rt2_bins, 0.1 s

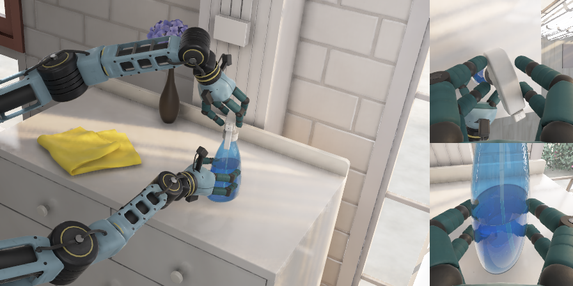R 711 206 75, 81 54 -21, 55 -83 0, 53, tips 19 -33 130, 19 36 131, -19 37 131, -19 -38 131. L 715 210 236, 51 13 -85, 65 -71 28, 31, tips 19 23 130, 19 -24 130, -19 -22 130, -19 28 131. Camera 307 -937 862, 27 82 -50, 96 -26 9

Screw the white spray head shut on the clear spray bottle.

0 128 128 128 128 128 128 169 128 128 128 128 128 128 128 128 128 128 128 128 128 128 128 128 128 128 157 128 128 128 128 128 128 128 128 128 128 128 128
